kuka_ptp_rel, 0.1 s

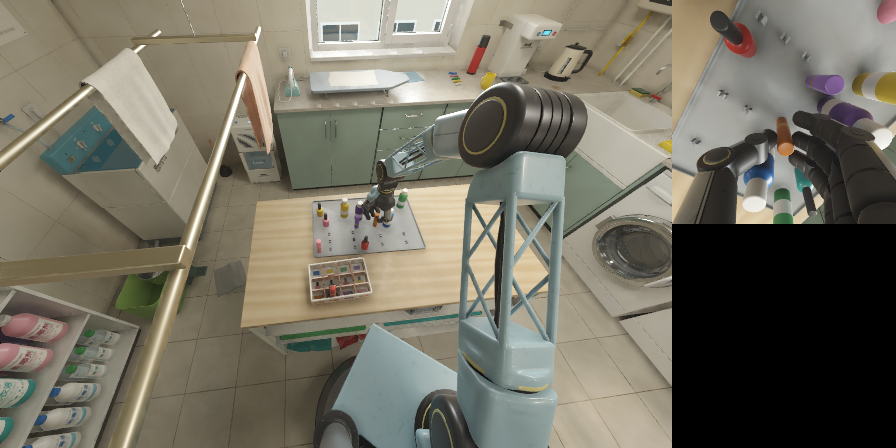R joints -25 46 13 97 -14 35 -24, 648 411 77, 3 5 -100, 36 93 6, 17, tips 0 -21 176, 30 20 177, 0 20 179, -30 18 177. Torso joints 552. Base. Head 31 53. Camera 4 242 874, 51 31 -80, 51 -86 0

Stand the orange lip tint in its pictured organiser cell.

PTP_REL {A1 0.04, A2 -0.20, A3 0.06, A4 -0.01, A5 0.05, A6 0.21, A7 -0.03}
GRIP(2.2)
